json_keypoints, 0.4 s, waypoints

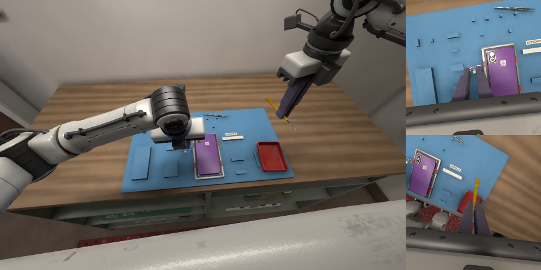R 414 -275 183, 0 1 -100, 25 -97 -1, 6. L 424 18 56, 30 -1 -96, -3 -100 0, 16. Base. Head -8 54. Camera 142 -10 500, 58 -8 -81, -13 -99 0
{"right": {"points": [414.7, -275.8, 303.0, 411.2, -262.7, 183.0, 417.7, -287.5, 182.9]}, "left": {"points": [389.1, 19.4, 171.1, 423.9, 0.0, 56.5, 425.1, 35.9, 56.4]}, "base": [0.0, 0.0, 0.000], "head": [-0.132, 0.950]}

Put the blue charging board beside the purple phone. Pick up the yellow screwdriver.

{"right": {"points": [414.8, -275.8, 303.1, 412.0, -265.3, 183.1, 417.1, -284.7, 183.0]}, "left": {"points": [389.1, 19.1, 179.1, 423.9, 0.0, 64.4, 425.1, 35.8, 64.4]}, "head": [-0.134, 0.949]}
